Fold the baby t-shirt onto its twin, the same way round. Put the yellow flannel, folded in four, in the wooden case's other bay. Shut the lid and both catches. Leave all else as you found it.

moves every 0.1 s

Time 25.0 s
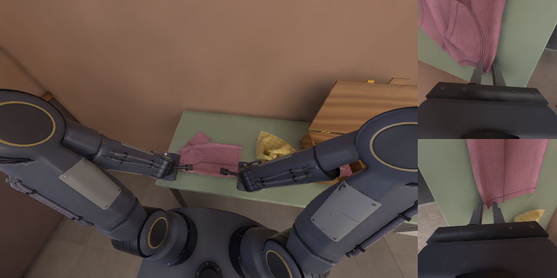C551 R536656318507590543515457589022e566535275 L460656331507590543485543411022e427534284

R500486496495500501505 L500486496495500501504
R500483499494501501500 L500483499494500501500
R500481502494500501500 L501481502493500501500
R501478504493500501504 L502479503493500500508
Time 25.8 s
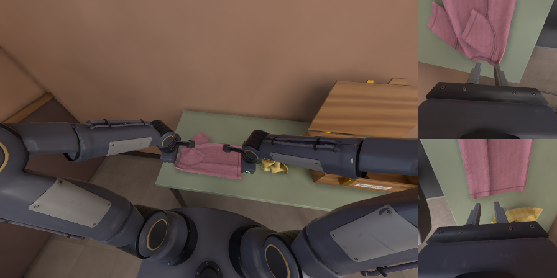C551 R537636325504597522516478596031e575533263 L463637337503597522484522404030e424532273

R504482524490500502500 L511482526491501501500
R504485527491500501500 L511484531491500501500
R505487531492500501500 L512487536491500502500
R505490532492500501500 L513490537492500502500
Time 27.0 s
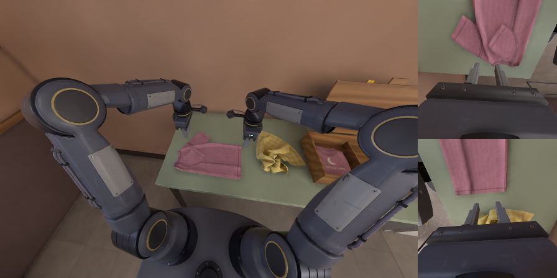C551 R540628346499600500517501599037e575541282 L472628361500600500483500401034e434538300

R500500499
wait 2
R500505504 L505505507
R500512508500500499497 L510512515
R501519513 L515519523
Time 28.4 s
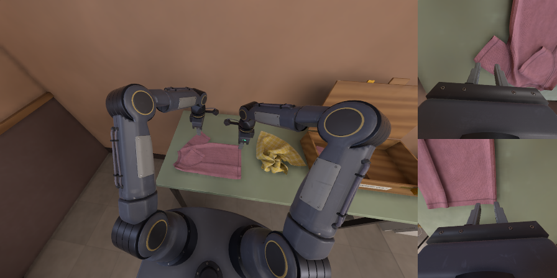C551 R541651358500600500517500599030e573552299 L487651383500600500484500401031e449556324

R500519502 L505518506
R500514501 L503513504
R500510500 L501509501
L500504500
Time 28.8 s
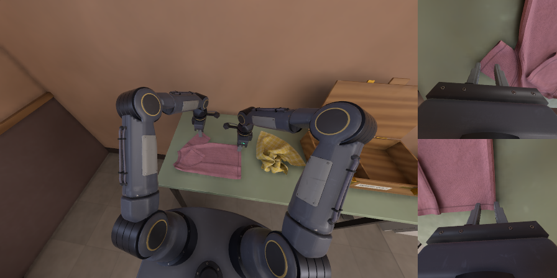C551 R541658359500600500517500599030e572555302 L488657385500600500484500401031e451560328

R500501499
hold
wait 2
R500500499 L500501499
R500502499 L500502499
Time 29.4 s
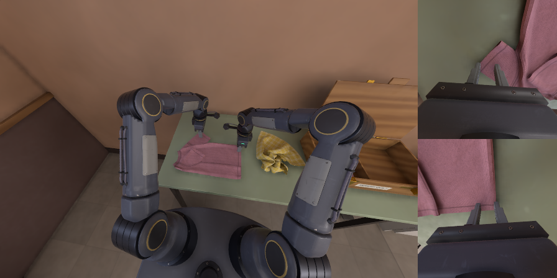C551 R541659359500600500517500599030e572555302 L488658385500600500484500401031e451560328

R500503499 L500503499
R500502499 L500503499
R500502499 L500502499
R500503499 L500502499
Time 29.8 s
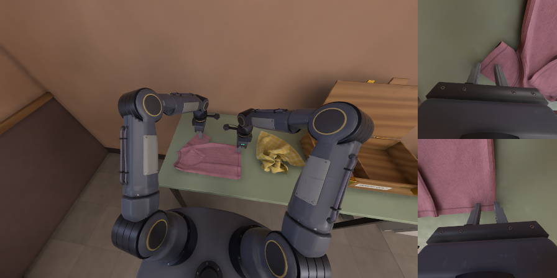C551 R541660359500600500517500599030e572556303 L488659385500600500484500401031e451561328

R500503499 L500503499
L500503499
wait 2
R500503499500500500493 L500503499500500500493
R500503498
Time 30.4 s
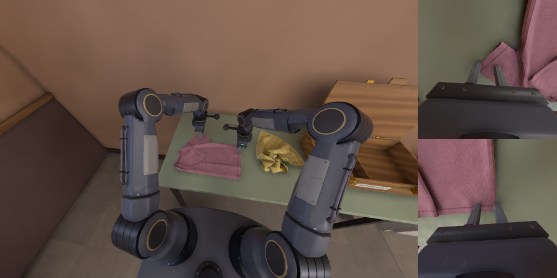C551 R541660360500600500517500599030e572556304 L488660385500600500484500401031e451561329

R500502497500500500490 L500502499499500500490
hold
R499502497500500500490 L499502498500500500492
R499502497
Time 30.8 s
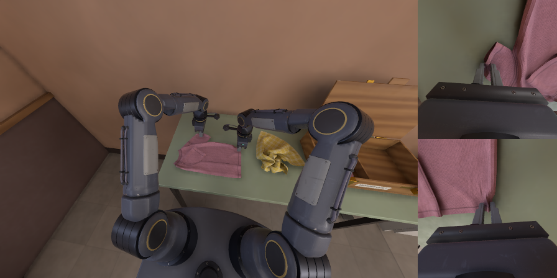C551 R541660359500600500517500599013e572555303 L488660385500600500484500401014e451561329

R500502497501500500496 L499502498500500500496
R500502496
R500502497500500500497 L500502498499500500497
R500502496
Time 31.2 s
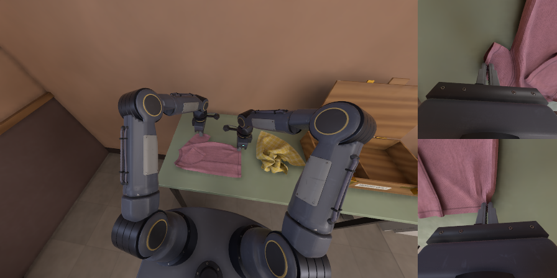C551 R541660358500600501517499599003e572555302 L488660385500600500484500401005e451561329

L500503498500500500495
R499502496
L499502498
hold
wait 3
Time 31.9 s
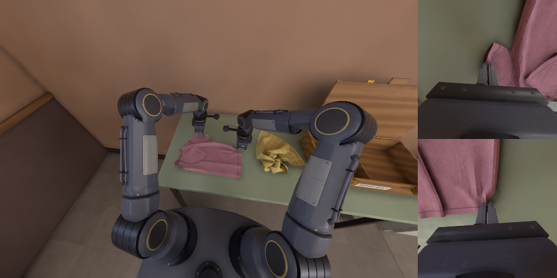C551 R541660357500600501517499599003e572555302 L488660385500600500484500401002e451561329

hold
R500501498500500500500 L500499498500500501500
R500499498501500500500 L500495497502500501500
R500496498502499500500 L499489497503500500500
R500494498504499500500 L499483497504500499500
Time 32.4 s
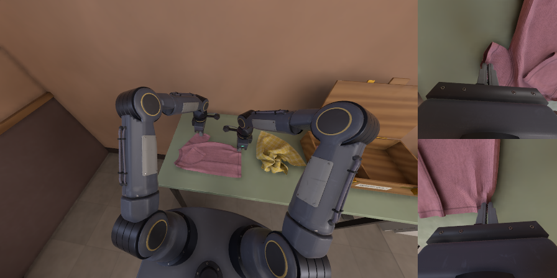C551 R541659357501600502516498599003e572554301 L488657384500600502484502401002e450559327

R499492498506500499500 L499479494506500499500
R500491498507500499500 L499478490507500499500
R500492498507500499500 L498479487507500499500
R500493497507500499500 L497481486507500499500
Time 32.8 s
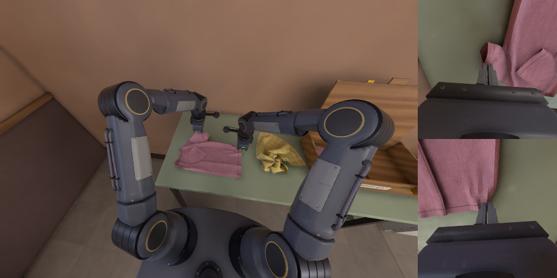C551 R541656357502599512516488598003e571549297 L487649381502599512484512402002e447550319

R499494496507500499500 L497483483507500499500
R499494496507500499500 L497486481506500499500
R500495495507500499500 L497488479507500499500
R499495494507500499500 L496489477507500499500
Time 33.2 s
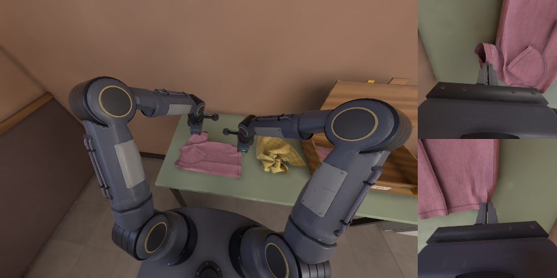C551 R540653355504597522516477596003e570545292 L486642373503597522484523404002e443542308

R499496493507500499500 L496492476507500499500
R499497493507500499500 L496495476506500499500
R500499493506500499500 L496499477506500499500
R499500493506500499500 L496503477506500500500
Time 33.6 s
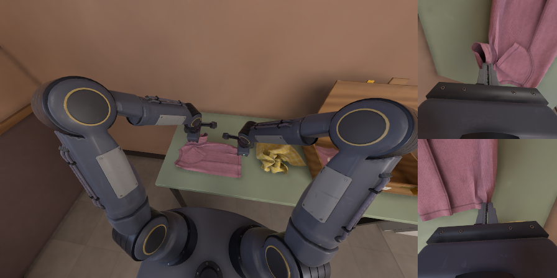C551 R540652352505595532515468593003e567541287 L484640363505595532485532407002e440536298

R499501493506500499500 L496506476506500500500
R499502493506500499500 L496508476506500499500
R499502494506500499500 L497509479506500499500
R499502494506500499500 L497510481506500499500
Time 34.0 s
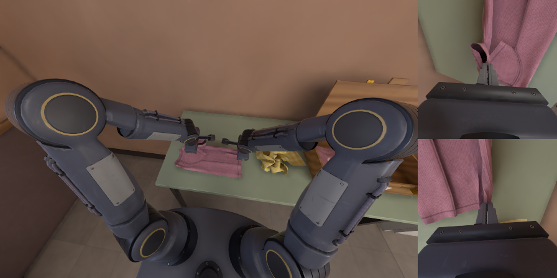C551 R540653350507591540515459590003e562539285 L482644354506591540485541410002e441533291

R499503494505500499500 L497511483505500499500
R499504494504500500500 L498512485504500500500
R499504495504500500500 L498514487504500500500
R500505496503500499500 L498515488504500500500
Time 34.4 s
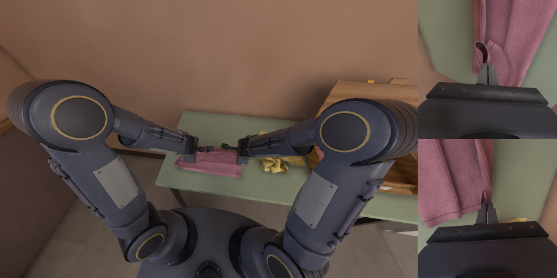C551 R539655348507588546514453587003e555537284 L481649347507588547485547413002e447532289

R499504496502500499500 L498514490
R499503497502500500500 L499510494502499499500
L500505497
Le504500501
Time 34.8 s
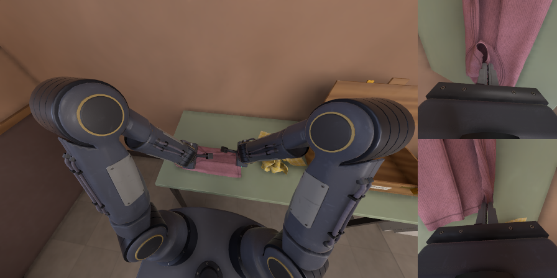C551 R539657347508587549514451586003e552537284 L480654344508587549486550414002e450533292

R500500499
hold
hold
R501499498500500500507 L500499498500501500510
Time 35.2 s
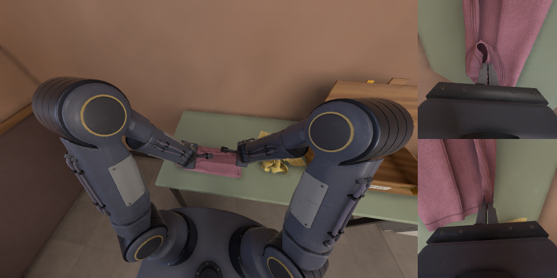C551 R539657347508587549514451586003e552537284 L480654344508587549486550414002e451533292

R501499497501501500512 L500499496501501500513
R500499497 L499499496
R499499497501500500508 L499499496500500500516
R499499497 L499499496
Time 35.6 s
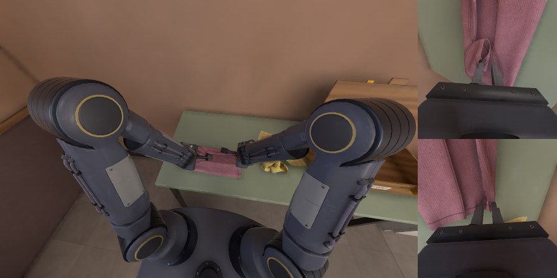C551 R539657346508586550514450585018e552537284 L480654343508587549485550414018e450533291

R500499497 L499499495500500500503
R500499497 L499499495
R500499496500500500504 L500499496500500500503
R499499496 L500499496
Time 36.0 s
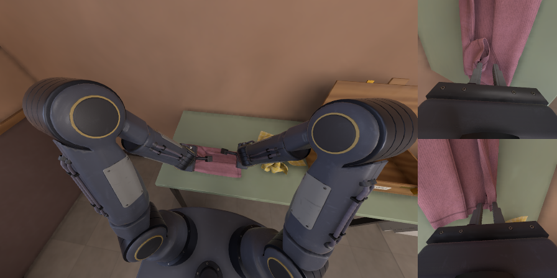C551 R539656345508586550514450585022e552537283 L480654341508587549485550415024e450532290

R499499496 L499498495
hold
hold
hold
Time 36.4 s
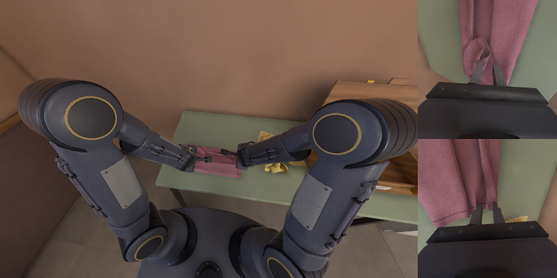C551 R538656344508586550514450585022e552537283 L480653341508587549485550414024e449532290

hold
hold
R501495498499499499500 L500496498499499499500
R500490496497497498500 L500492496498497498500
R500486494496495498500 L500487493497495498500
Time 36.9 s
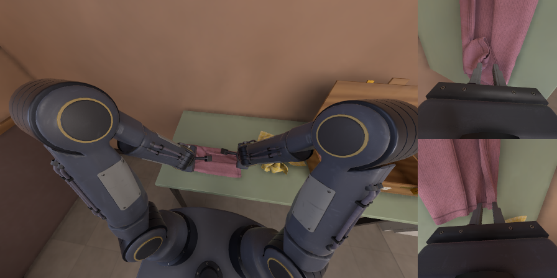C551 R539654343508587548512451587022e553536281 L480652340508587548488549413024e448531287

R500484494495494498500 L501484492496494498500
R501483496494492497500 L502483493495491497500
R501484497493489497503 L502485494495489496503
R502486498493488497500 L503487494495487496500
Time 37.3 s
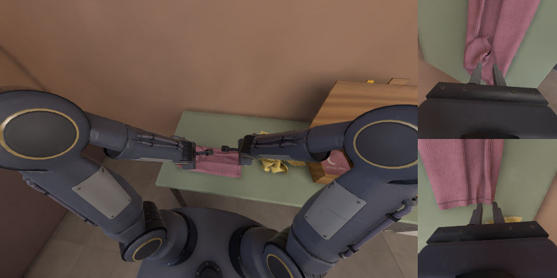C551 R539648342506591541499459591022e563534276 L480645337506590543501543410024e441530281

R502486499493487497505 L504486494495485495504
R502486500493486497500 L505486495495485495500
R502486500493486498500 L506487495495485496500
R502487500492485498500 L507487495495485496500
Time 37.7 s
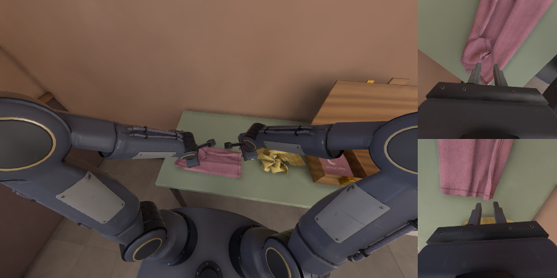C551 R540642342502595532480469593027e571535273 L482639335503593537524535410028e437530278

R502488500493485497503 L508488495495486495503
R502488501493486497500 L509488495495485495500
R503488502493487497500 L510489495495485496500
R504489503493486498500 L512489496495485496500
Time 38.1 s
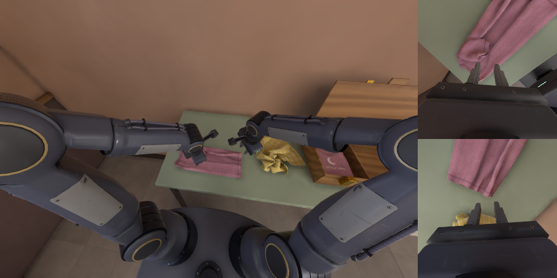C551 R541637343501597522461480590030e574536274 L486635333503595531544527414031e437530277

R503491503493486498503 L512490496495486496500
R503491504493486497500 L512491496495486495500
R504492505493487497500 L512492497496486495503
R503494505495490498500 L511493497497488496500
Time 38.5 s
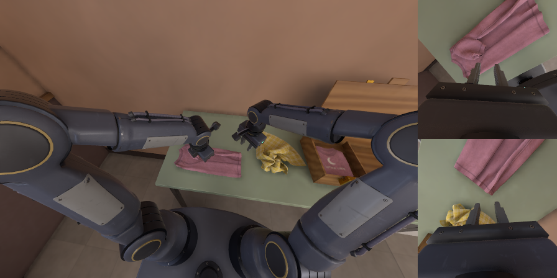C551 R542633345501599510441492580033e576539278 L492630332503597523565516426031e439530278

R502496503496492498500 L508495497497491498500
R501497501 L504497498
hold
hold
hold
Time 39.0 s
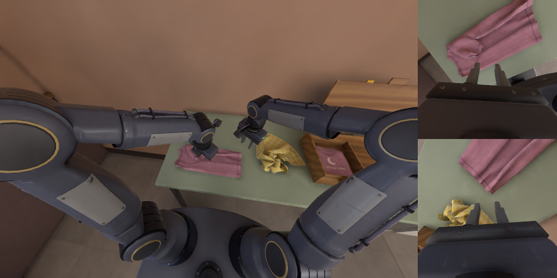C551 R543632346502600507435496576033e576539280 L494629331503598521571513431034e440530278

hold
hold
hold
L499500500
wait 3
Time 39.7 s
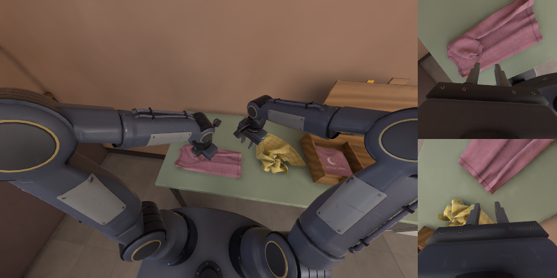C551 R543632346502600507435496576033e576539280 L494629331503598521571513431034e440530279

R499500501499496500500 L509501496500497499500
R498501502498492500503 L519503493500493498500
R497504504498488501500 L530506490500489497500
R495506504497485501500 L535508487499487497500
